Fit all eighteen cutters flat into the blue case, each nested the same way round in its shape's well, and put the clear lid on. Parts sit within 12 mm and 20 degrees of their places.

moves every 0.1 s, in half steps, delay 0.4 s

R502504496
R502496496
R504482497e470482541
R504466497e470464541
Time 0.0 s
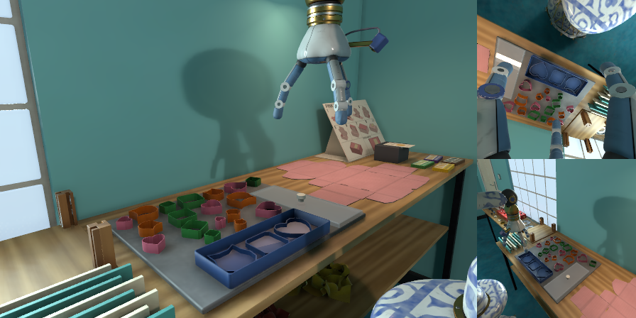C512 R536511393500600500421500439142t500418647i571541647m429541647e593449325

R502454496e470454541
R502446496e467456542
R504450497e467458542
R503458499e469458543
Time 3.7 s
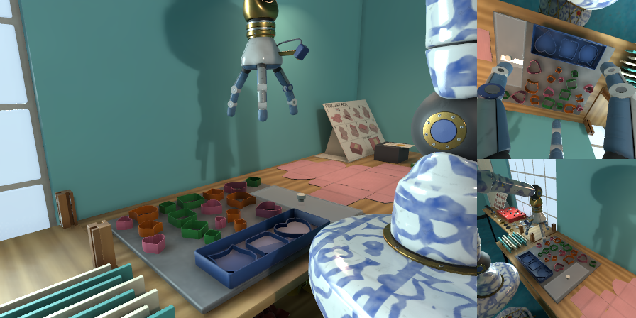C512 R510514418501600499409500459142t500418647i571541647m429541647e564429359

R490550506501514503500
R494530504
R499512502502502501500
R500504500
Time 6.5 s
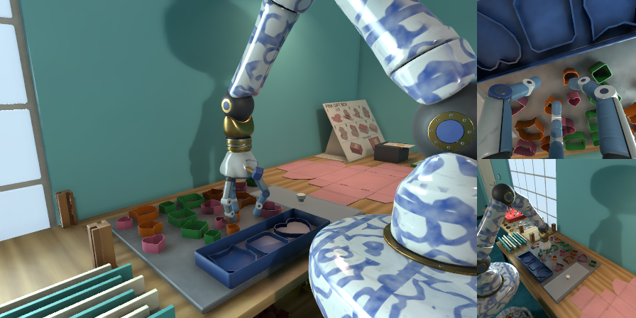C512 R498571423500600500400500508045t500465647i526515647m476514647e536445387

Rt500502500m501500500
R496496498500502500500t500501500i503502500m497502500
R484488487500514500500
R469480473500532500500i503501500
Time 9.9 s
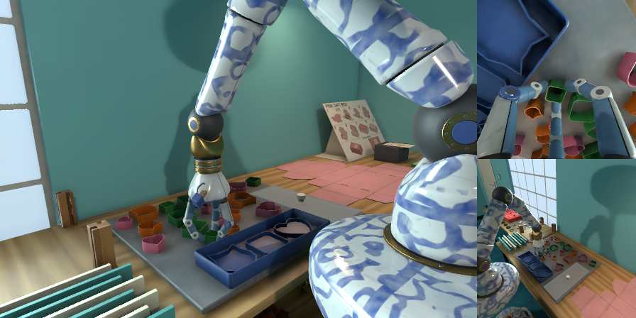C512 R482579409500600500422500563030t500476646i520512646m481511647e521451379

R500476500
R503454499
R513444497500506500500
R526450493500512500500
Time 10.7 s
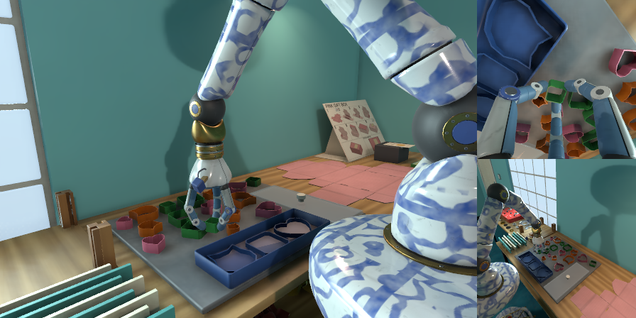C512 R483570408500600500424500565029t500477646i520512646m481510646e526446376

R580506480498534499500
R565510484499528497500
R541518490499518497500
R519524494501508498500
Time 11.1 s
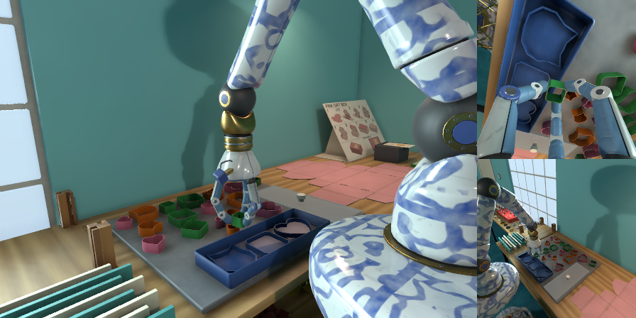C512 R500567404499600500441500581029t500477646i520512646m481510646e536439372

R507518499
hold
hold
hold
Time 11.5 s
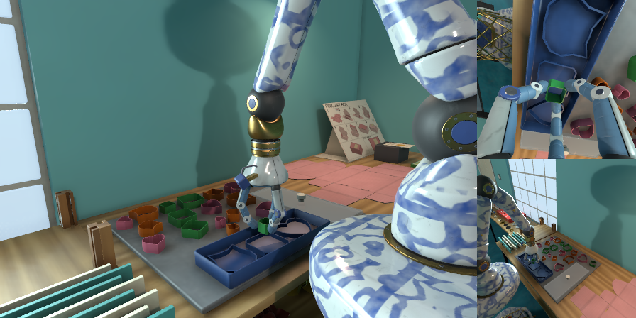C512 R511569401500600500456500590029t500477646i520512646m481510646e541436370

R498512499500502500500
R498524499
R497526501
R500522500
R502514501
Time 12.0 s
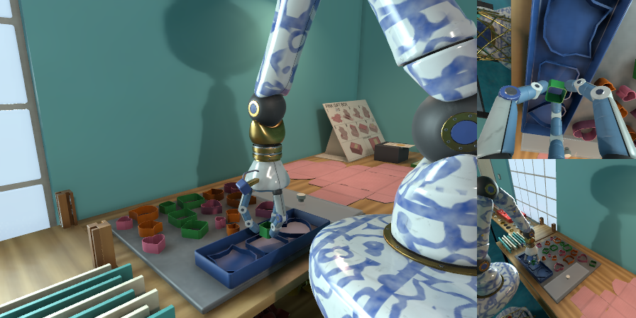C512 R512571401500600500457500590029t500477646i520512646m481510646e539437371

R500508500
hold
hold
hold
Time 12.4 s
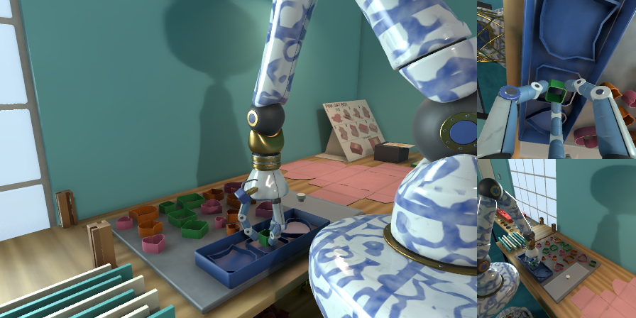C512 R512576401500600500457500590029t500477646i520512646m481510646e535440374

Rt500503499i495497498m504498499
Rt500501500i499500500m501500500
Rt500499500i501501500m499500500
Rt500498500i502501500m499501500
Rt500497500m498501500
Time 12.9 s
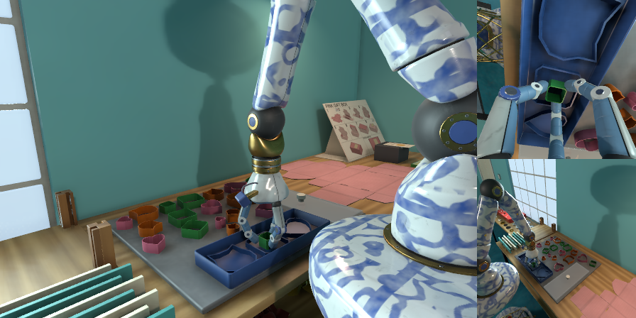C512 R512577401500600500457500590029t500477646i520512646m481510646e535440375

Rt500498500
Rm497502500
Ri501501500
R500488500t500499500
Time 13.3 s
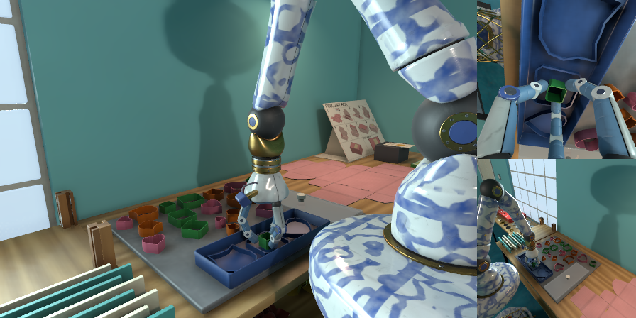C512 R512577401500600500457500590032t500476646i522513646m480511647e535440375

R502466501m499501500
R498454504500494500500
R491460509500484500500
R476472521498462499500
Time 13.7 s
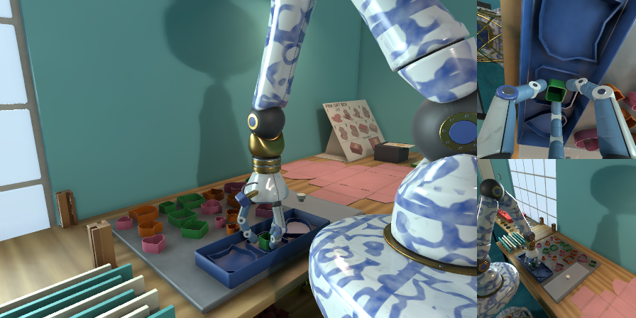C512 R512577401500600500457500590036t500474646i522513646m478512647e535440375

R459484535498432499500
R449494546500414500500
R447500547500410500500
R451502542502416501500
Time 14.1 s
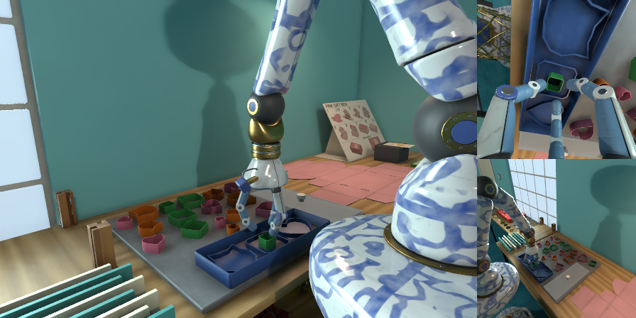C512 R511569402500600501453499588038t500473646i523514646m476513647e540437371

R458504537502428501500e481520528
R470510527500448500500
R481516515500470500500
R493514505501488503500
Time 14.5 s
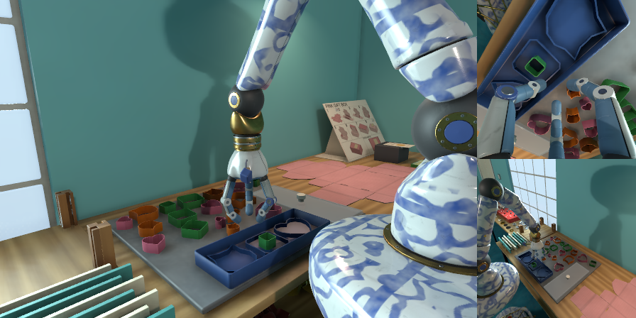C512 R503567409500600500417500555038t500473646i523514646m476514647e538440377

R497508501501496503500
R500502500
hold
hold
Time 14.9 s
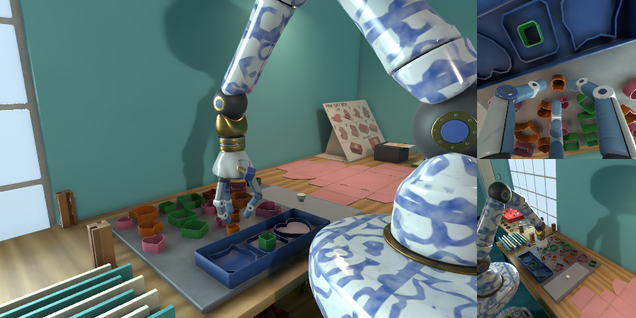C512 R494570416501600500401501510038t500473646i523514646m476514647e534444383

hold
R500518500
R500536500
R498538499
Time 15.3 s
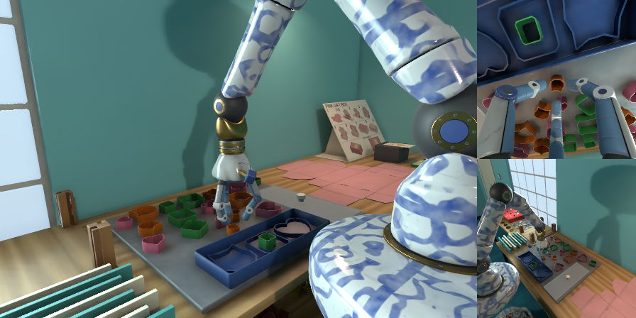C512 R494571417500600500400500508038t500473646i523514646m476514647e534444384

R500530500500502500500
R500516500
R500506500
hold
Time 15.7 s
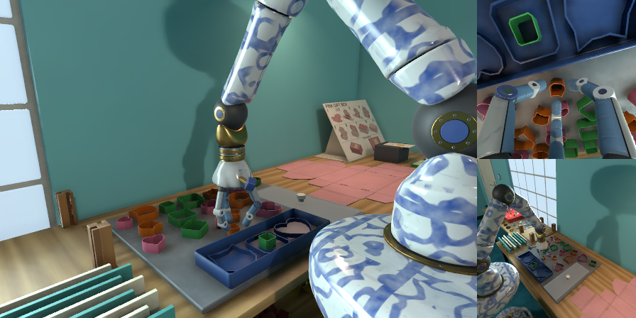C512 R494576417500600500400500508038t500473646i523514646m476514647e532446385

hold
Rt500502500i498499500m503499500
Rt500504500i496498500m504498500
Rm504497500
Rt500504500i496497500m504497500
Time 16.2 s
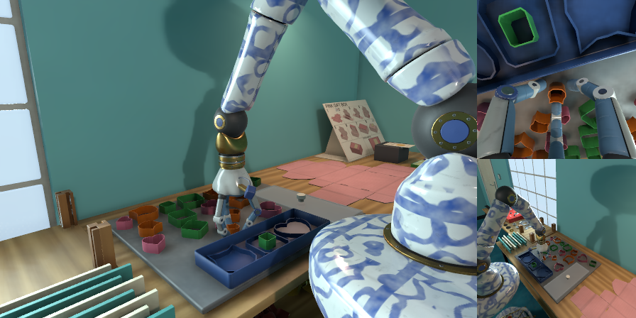C512 R494579416500600500400500509038t500473646i523514646m476514647e530448387

Rt500504500i496497500m504497500
Rt500504500
Rt500501500i497498499m503498499
Rt500504498i493496496m507496496
Rt500506497i491495495m510495495
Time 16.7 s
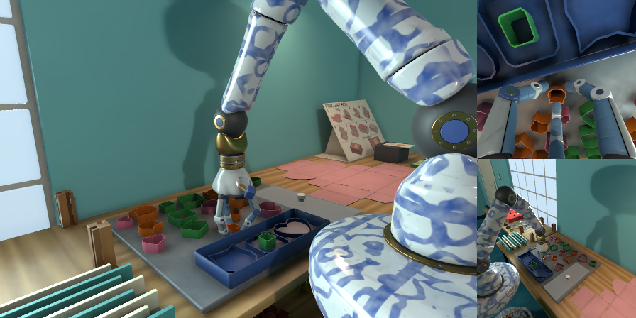C512 R494579416500600500400500509029t500477646i520512646m480511647e530448387

hold
hold
R500476500
R501452498
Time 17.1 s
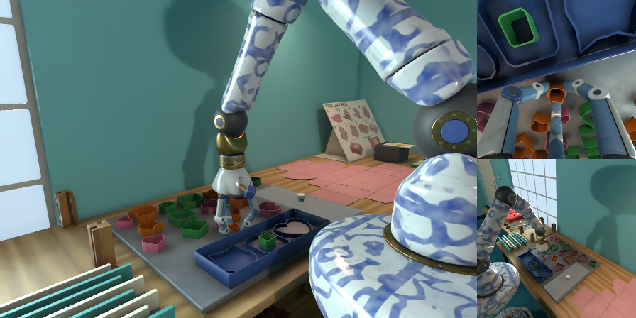C512 R494579416500600500400500509025t500479646i518510646m482510647e530448387

R502444487500496500500
R502452474501490498500
R502466445501478498500
R501482415500468500500
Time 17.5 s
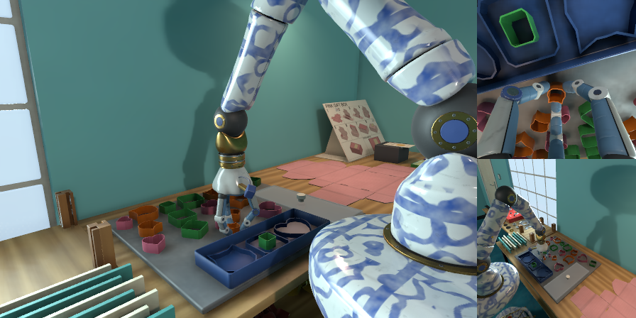C512 R494577417500600500400500509024t500479646i517510646m483509646e531447386

R503496403500466500500
R503502403498466499500
R503506416498470499500
R503510432498474499500
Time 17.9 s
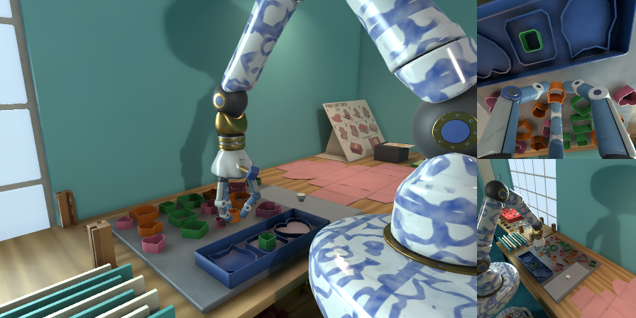C512 R494568413500600501400500504024t500479646i517510646m483509646e536441379

R502518456498484499500
R499524479498492499500
R499518493
hold
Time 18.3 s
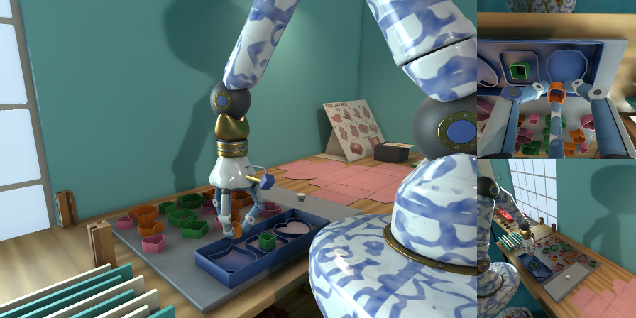C512 R495567390500600501403500477024t500479646i517510646m483509646e538437371

hold
hold
R500512500500502500500
R502524501
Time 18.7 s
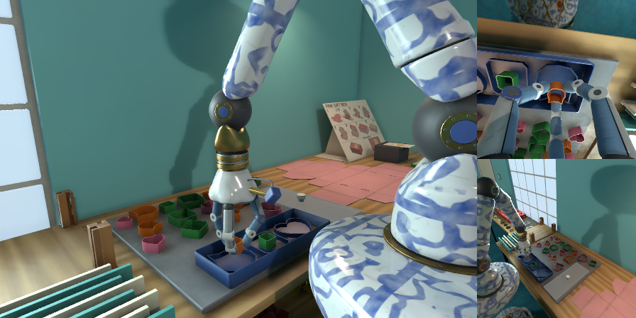C512 R495571384500600500405500469024t500479646i517510646m483509646e536438370

R502528501500502500500
R500522500
R500514500
R500508500
